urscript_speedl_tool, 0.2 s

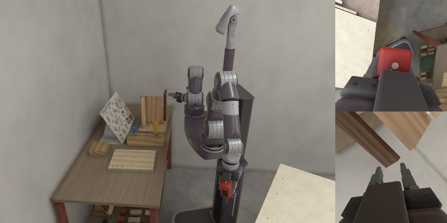R 35 874 2014, -70 18 69, -64 -59 -49, 46. L 260 829 883, 0 100 -1, -87 0 49, 46. Base. Camera 1908, 0 45 89, 100 0 0

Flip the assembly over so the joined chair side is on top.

speedl(in_tool([0.078, -0.007, -0.010, -0.89, 0.17, -0.95]), a=5) # right
rq_move(130) # right
speedl(in_tool([0.000, 0.000, 0.000, 0.00, 0.00, 0.00]), a=5) # left
rq_move(158) # left
set_base([0.000, 0.000, 0.00])
